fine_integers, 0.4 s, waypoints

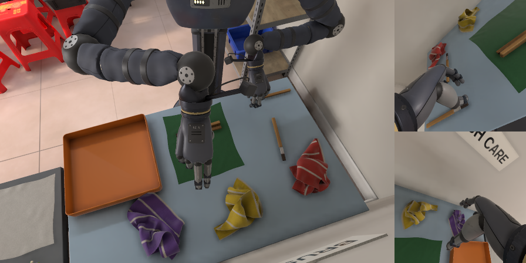R 610 -14 323, 0 0 -100, 100 0 0, 96, tips 15 -12 123, 24 105 124, 6 106 125, -10 40 66, -21 39 59. L 247 176 53, 0 0 -100, -96 -29 0, 31, tips 15 -24 125, 24 -69 125, 7 -70 126, -10 -40 66, -22 -40 59. Base. Camera 797 -7 847, -45 -4 -89, -3 100 -3
61037,-1384,32288,-22214,-22205,13,9600,1504,-1230,12298,2392,10535,12436,605,10631,12533,-1017,4019,6618,-2109,3878,5949,24684,17616,5271,25228,-18664,17,3113,1500,-2351,12458,2361,-6919,12507,670,-7010,12561,-994,-4008,6595,-2160,-3952,5936,0,0,0

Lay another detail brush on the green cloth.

61052,-1382,32280,-22221,-22209,22,9600,1492,-1200,12307,2356,10552,12429,544,10632,12533,-1035,4062,6630,-2107,3861,5977,18845,27507,3754,25388,-18524,-63,3089,1515,-2352,12460,2358,-6926,12505,667,-7016,12558,-999,-4003,6601,-2147,-3962,5875,0,0,0
